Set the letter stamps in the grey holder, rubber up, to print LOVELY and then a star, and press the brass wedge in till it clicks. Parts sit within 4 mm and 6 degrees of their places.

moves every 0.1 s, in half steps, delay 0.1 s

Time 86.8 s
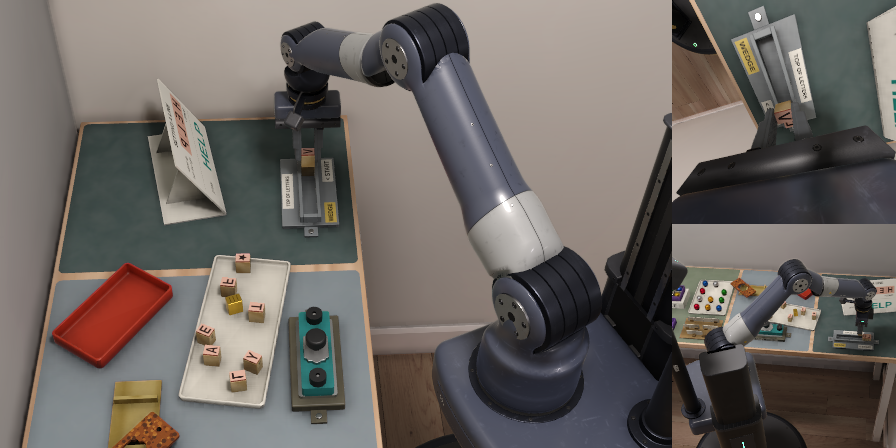C547 R491801573500600499400500493023e532697513

hold
R501498497
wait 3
R499498496
hold
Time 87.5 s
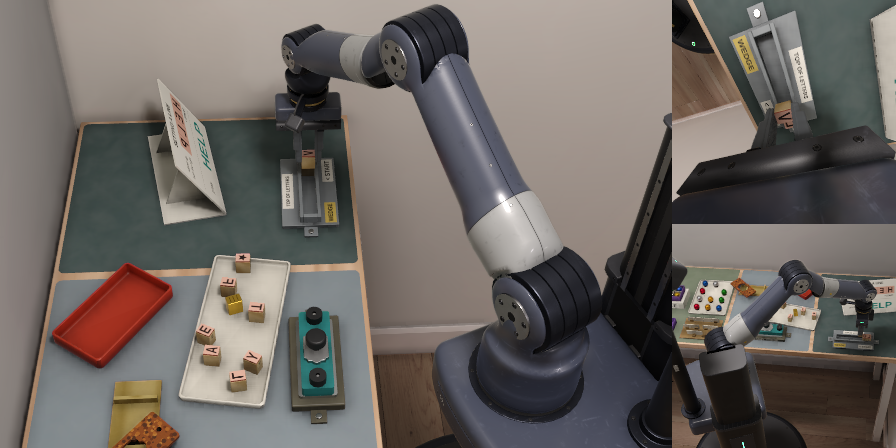C547 R491801573500600500400500493023e532698513

hold
hold
R502506499503498501500
R501512502
R500516500
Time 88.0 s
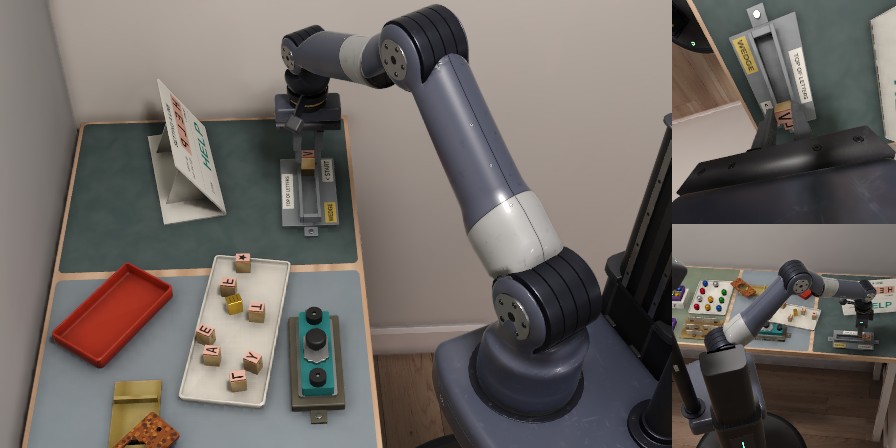C547 R491802572500600500400500493023e531698513

R502520499
R502520499
R500516500
R500516500
